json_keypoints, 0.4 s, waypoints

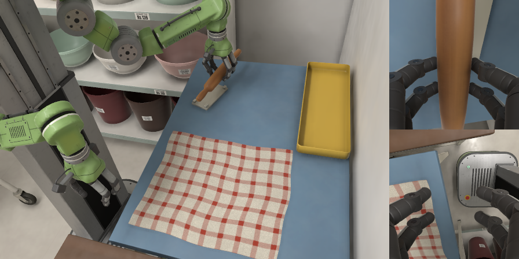R 246 -184 115, 1 0 -100, -100 -1 -1, 55, tips 18 -36 146, 18 35 146, -18 35 146, -18 -35 146. L 329 430 76, 0 0 -100, -99 11 0, 34, tips 18 25 146, 18 -25 146, -18 -25 146, -18 25 146. Base. Camera 754 -483 818, -37 59 -71, 90 43 -11
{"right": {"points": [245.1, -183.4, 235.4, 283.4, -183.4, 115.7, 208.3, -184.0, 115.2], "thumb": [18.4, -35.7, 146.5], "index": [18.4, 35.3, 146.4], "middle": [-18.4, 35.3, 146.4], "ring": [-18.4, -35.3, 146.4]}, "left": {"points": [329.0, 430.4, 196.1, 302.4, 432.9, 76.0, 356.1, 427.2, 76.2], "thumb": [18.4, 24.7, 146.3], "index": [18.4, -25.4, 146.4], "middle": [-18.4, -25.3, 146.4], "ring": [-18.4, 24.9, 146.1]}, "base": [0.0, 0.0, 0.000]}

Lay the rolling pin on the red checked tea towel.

{"right": {"points": [249.4, -179.4, 235.3, 286.7, -179.8, 115.2, 212.1, -180.5, 115.3], "thumb": [18.4, -35.9, 147.1], "index": [18.4, 35.0, 146.5], "middle": [-18.4, 35.0, 146.5], "ring": [-18.4, -35.0, 146.5]}, "left": {"points": [333.1, 434.3, 193.6, 313.2, 435.6, 73.7, 352.4, 431.4, 73.6], "thumb": [18.4, 7.9, 140.2], "index": [18.4, -0.3, 136.9], "middle": [-18.4, -0.2, 136.9], "ring": [-18.4, 0.9, 136.8]}, "base": [68.6, 32.1, 0.103]}
